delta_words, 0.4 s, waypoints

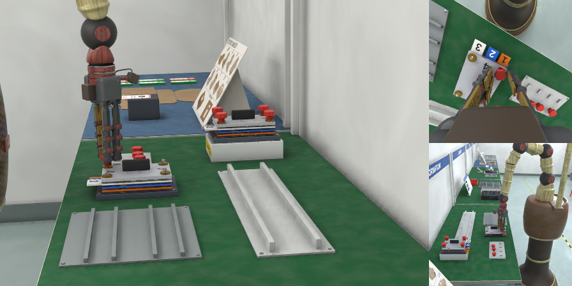R -263 388 1643, 1 100 0, -61 0 79, 37. Base. Camera 1277, -1 22 97, 100 2 0

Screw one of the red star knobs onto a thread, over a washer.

R right 0 ccw 51 B500500500
